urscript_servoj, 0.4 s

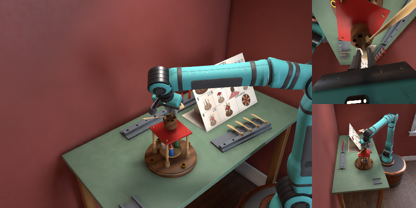R joints -44 0 95 -25 97 115, 525 318 255, 15 -44 -89, 95 32 0, 17. Camera -178 1022 961, 63 -55 -56, -68 -74 -4
servoj([-0.7692, 0.0014, 1.6502, -0.4382, 1.6949, 2.0012])
rq_move(215)

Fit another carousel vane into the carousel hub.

servoj([-0.7698, 0.0020, 1.6307, -0.4392, 1.7130, 1.9934])
rq_move(202)
